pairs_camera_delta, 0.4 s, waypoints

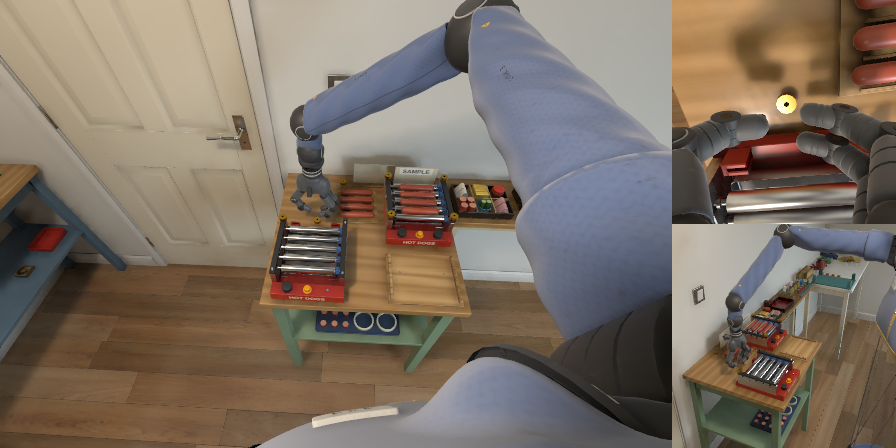R -72 -43 1076, 0 63 77, 97 17 -14, 27, tips 0 -26 158, 15 24 159, -15 23 160. Base. Head -19 51. Camera 871, 0 -63 -78

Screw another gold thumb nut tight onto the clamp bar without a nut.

position x=+1 y=+35 z=+45 rotation rx=+0.3 ry=-1.4 rz=-1.8 grip=+1 thumb thumb_x=+0 thumb_y=+0 thumb_z=+0 index index_x=+0 index_y=+0 index_z=+0 middle middle_x=+0 middle_y=+1 middle_z=+0 | base forward=+0 left=+0 turn_left=+0.0
